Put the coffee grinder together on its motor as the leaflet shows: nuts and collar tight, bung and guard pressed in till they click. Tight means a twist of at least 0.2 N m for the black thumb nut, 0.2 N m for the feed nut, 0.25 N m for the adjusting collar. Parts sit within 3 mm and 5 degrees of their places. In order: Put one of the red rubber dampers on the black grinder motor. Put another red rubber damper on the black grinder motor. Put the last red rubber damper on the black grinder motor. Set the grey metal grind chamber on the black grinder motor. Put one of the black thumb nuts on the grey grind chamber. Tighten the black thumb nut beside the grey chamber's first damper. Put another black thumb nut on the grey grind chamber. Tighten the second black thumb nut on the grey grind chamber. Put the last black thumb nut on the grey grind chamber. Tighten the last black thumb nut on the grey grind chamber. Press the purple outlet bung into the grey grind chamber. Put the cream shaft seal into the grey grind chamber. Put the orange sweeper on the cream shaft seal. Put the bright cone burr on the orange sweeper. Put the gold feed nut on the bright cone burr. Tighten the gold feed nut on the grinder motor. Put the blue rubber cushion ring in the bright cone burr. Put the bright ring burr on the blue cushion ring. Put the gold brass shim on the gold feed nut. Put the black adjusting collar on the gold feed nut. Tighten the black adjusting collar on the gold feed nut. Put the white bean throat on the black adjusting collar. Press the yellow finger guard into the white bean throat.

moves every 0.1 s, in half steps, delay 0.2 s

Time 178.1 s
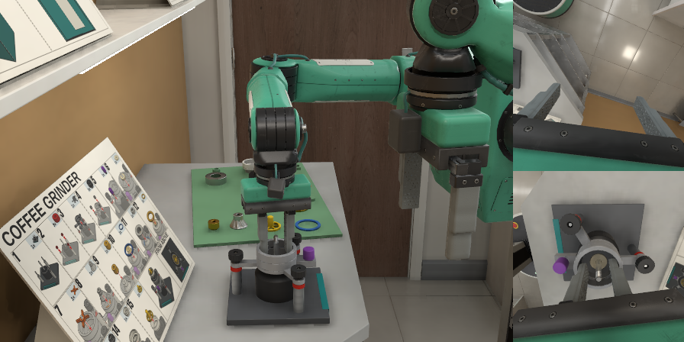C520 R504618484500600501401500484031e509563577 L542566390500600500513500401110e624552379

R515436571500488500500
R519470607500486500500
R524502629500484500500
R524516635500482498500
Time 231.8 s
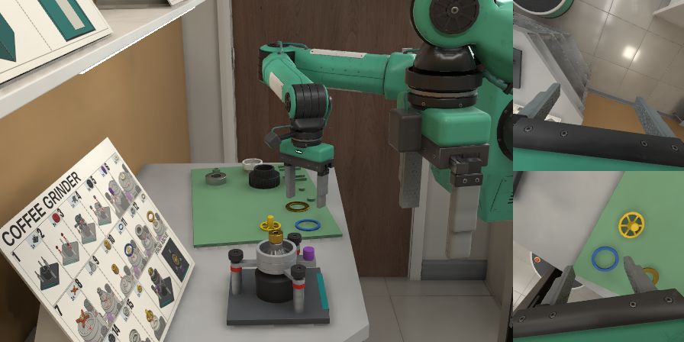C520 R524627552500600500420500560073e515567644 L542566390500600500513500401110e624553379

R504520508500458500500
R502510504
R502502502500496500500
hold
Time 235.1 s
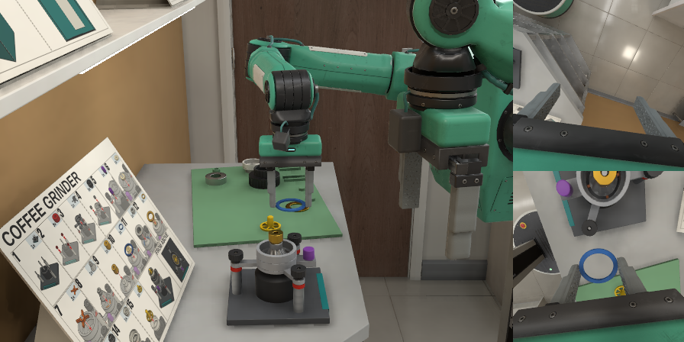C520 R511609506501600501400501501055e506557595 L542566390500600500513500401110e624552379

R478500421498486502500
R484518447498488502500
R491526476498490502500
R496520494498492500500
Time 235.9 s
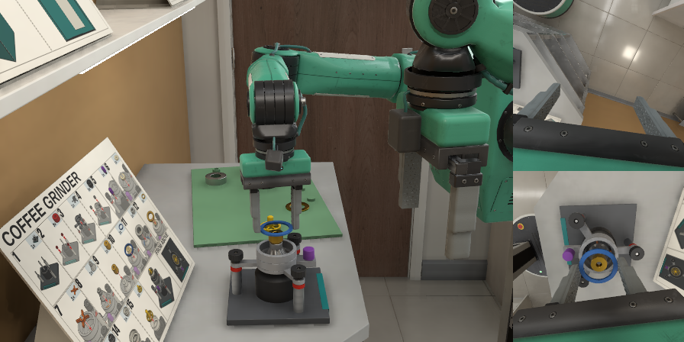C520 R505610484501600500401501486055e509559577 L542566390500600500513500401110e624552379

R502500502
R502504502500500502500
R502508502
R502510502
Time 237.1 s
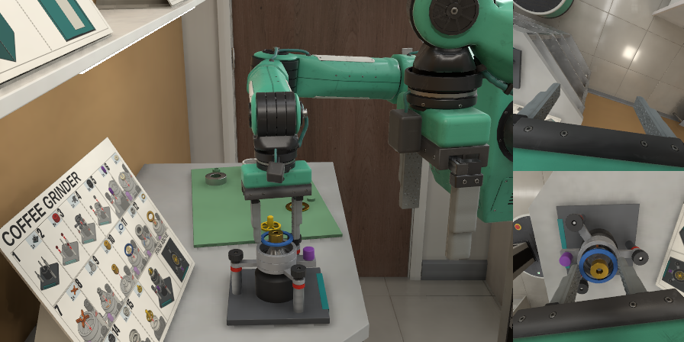C520 R505615484500600500401500486055e509561577 L542566390500600500513500401110e624552379

R502510502
R502510502
R502508504
hold
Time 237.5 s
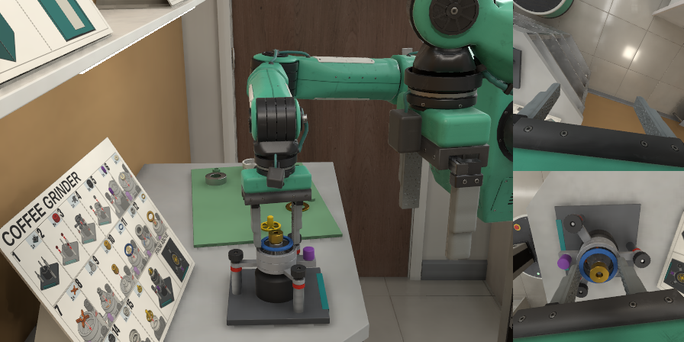C520 R505617484500600500401500486055e509562577 L542566390500600500513500401110e624552379

hold
hold
R502498502500500500514
R502498502500500500506
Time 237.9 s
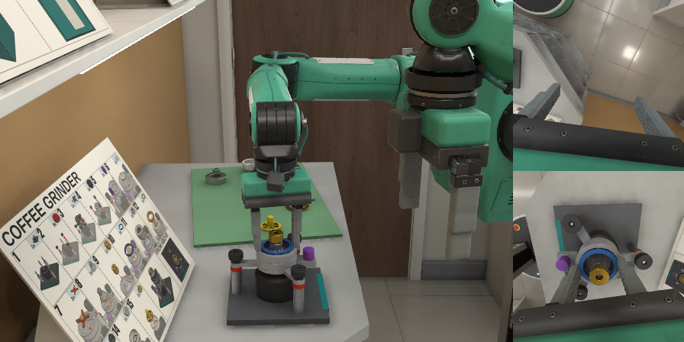C520 R505618484500600500401500486055e509563577 L542566390500600500513500401110e624552379

hold
hold
R502494502
R502474502
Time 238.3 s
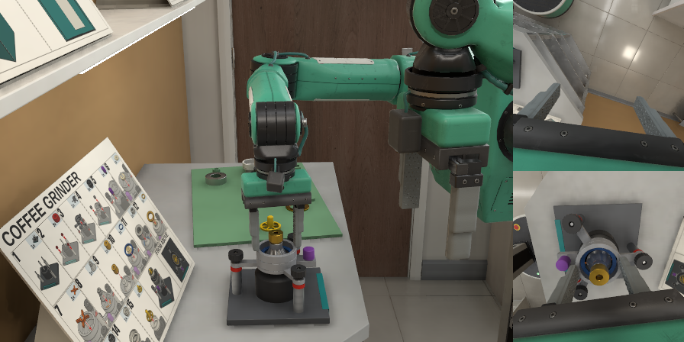C520 R505618484500600500401500486061e509563577 L542566390500600500513500401110e624552379

R500452508
R494440538
R485442573500498500500
R477470607500496500500
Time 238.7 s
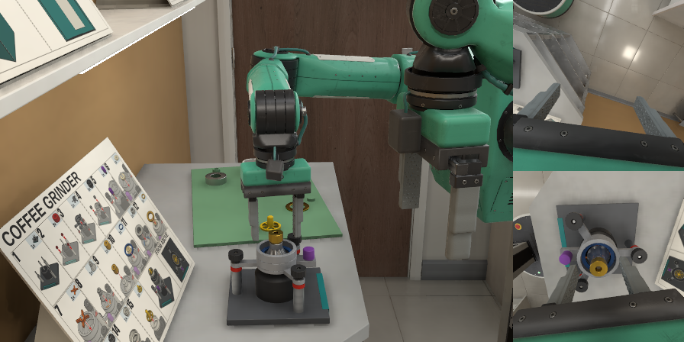C520 R504610487500600500401500486061e508559580 L542566390500600500513500401110e624552379

R472498627500496500500
R470516635500496500500
R470518637500496498512
R472520635502496498500
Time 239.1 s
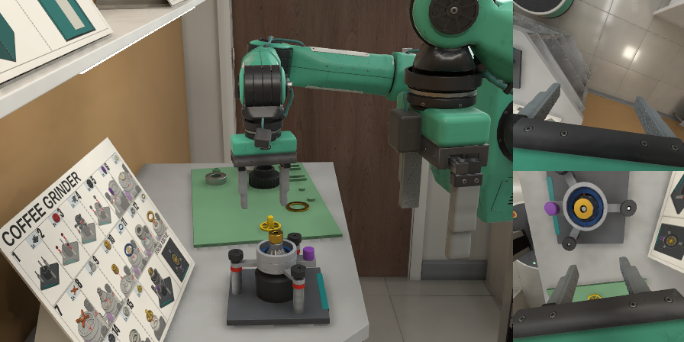C520 R498608511500600500401500484061e506558603 L542566390500600500513500401110e624552379

R470520635502496500500
R469520637502494500500
R469520637502494500500
R472520635500494500500e541514610
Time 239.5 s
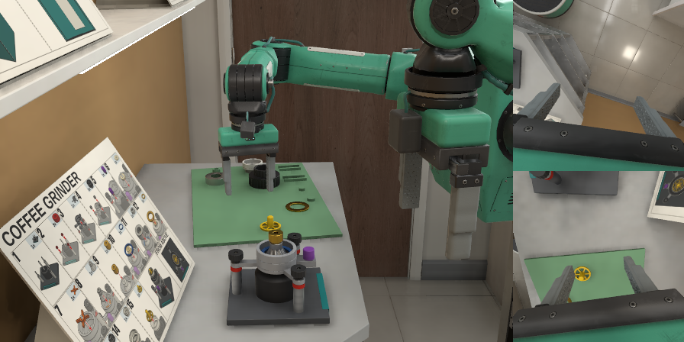C520 R492612539500600500402500480073e510562630 L542566390500600500513500401110e625552379

R472520633500494500500e547508604
R470520637
R470520635502496500500
R470518635502494500500
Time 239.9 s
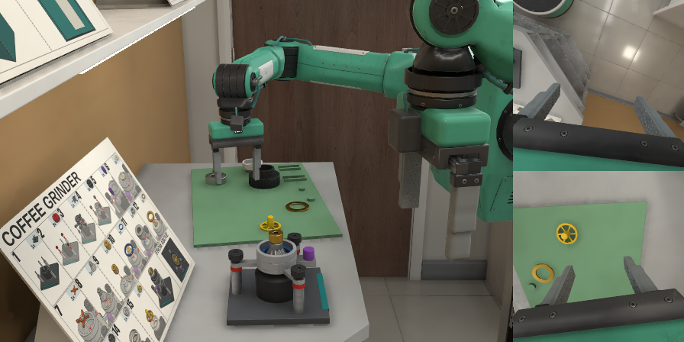C520 R485617567500600500403500476073e520565653 L542566390500600500513500401110e625552379

R470518635502494500500
R470520635500496500500
R470520635500496500500
R472520633502496500500e556504553
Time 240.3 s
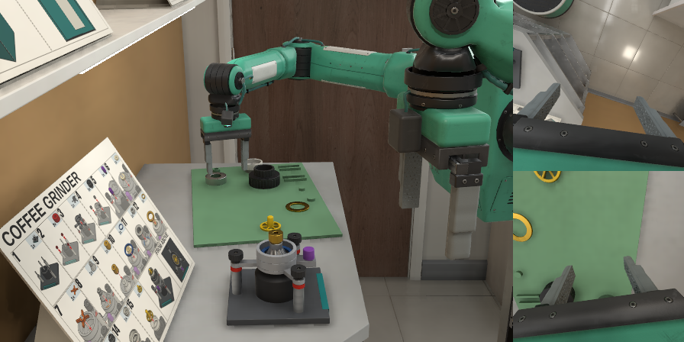C520 R479621595500600500404500473073e532569670 L542566390500600500513500401110e625552379

R472522629502496500500
R475528609500496500500
R482536585500496500500
R490538552502496500500
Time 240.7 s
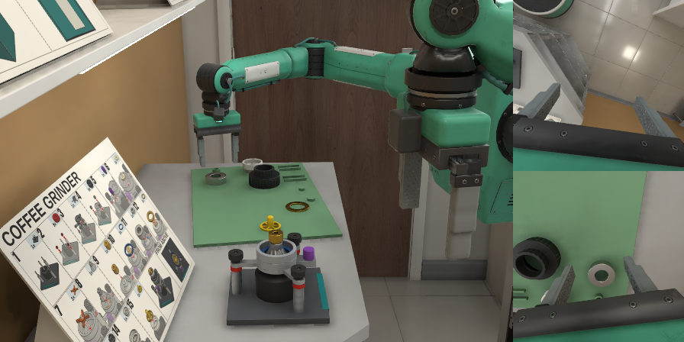C520 R472626620501600500405500469073e543570680 L542566390500600500513500401110e624552379

R497532526
R500518506
R502506502
hold
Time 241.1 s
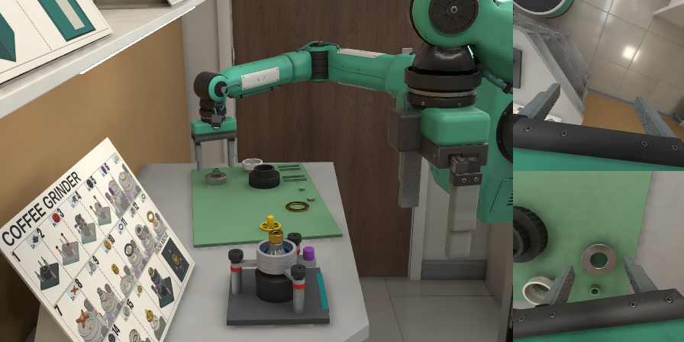C520 R471633628501600501405501468073e546573682 L542566390500600500513500401110e624552379

hold
hold
hold
R502498498
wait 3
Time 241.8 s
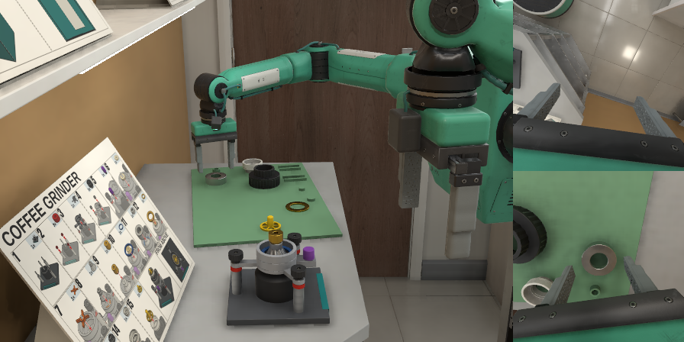C520 R471633627501600501405501468073e545573682 L542566390500600500513500401110e624552379

R500506502
R500516502
R500522502
R502520502
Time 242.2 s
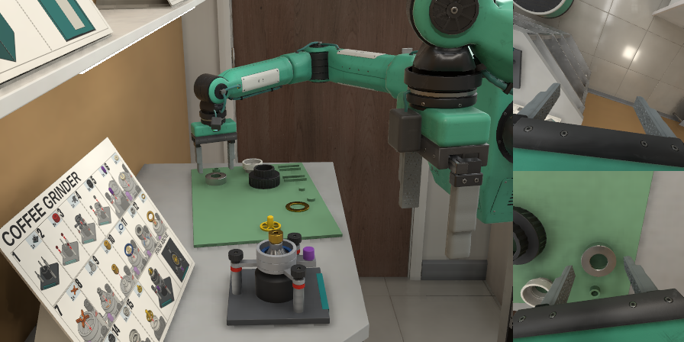C520 R471635627501600501405501468073e545573681 L542566390500600500513500401110e624552379

R502516500
R502512500
hold
hold
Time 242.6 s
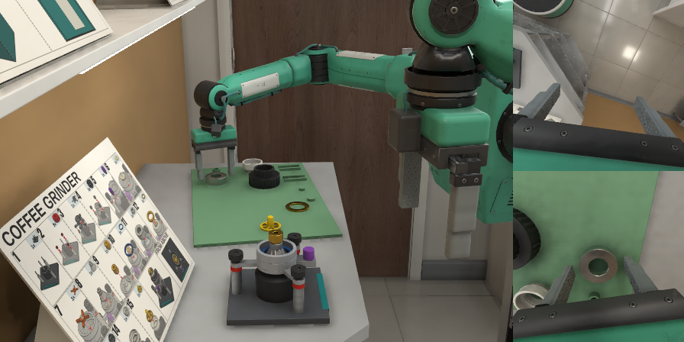C520 R471639627501600501405501468073e545575681 L542566390500600500513500401110e624552379

hold
R502498500500498500475
hold
hold
hold
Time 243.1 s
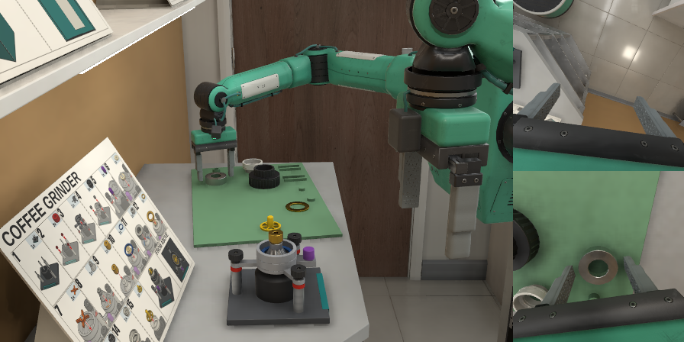C520 R471639627501600501406501467059e545575681 L542566390500600500513500401110e624552379

R502486500
R504464500
R507438480500500500490
R514418451
